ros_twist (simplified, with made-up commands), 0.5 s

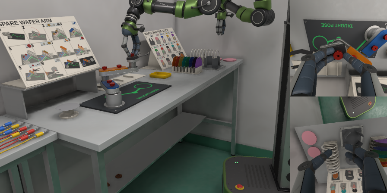R 263 -462 230, 0 0 -100, 37 93 0, 31, tips 0 -25 145, 12 24 146, -12 24 147. L 703 258 210, 0 -1 -100, 42 91 -1, 22, tips 0 20 145, 12 -19 146, -12 -19 147. Base. Camera 300 1546 403, 25 -92 -30, -97 -24 -6

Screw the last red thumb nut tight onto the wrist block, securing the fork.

right_twist: {linear: {x: 0.000, y: -0.001, z: 0.000}, angular: {x: 0.00, y: 0.00, z: 0.00}}
right_gripper: {position: 0.031}
right_thumb: {thumb_x: 0.000, thumb_y: 0.000, thumb_z: 0.000}
right_index: {index_x: 0.000, index_y: 0.000, index_z: 0.000}
right_middle: {middle_x: 0.000, middle_y: 0.000, middle_z: 0.000}
left_twist: {linear: {x: 0.000, y: -0.001, z: -0.002}, angular: {x: 0.01, y: 0.00, z: 1.49}}
left_gripper: {position: 0.022}
left_thumb: {thumb_x: 0.000, thumb_y: 0.003, thumb_z: 0.000}
left_index: {index_x: 0.000, index_y: 0.000, index_z: 0.000}
left_middle: {middle_x: 0.000, middle_y: -0.003, middle_z: 0.000}
cmd_vel: {linear: {x: 0.000, y: 0.000}, angular: {z: 0.000}}
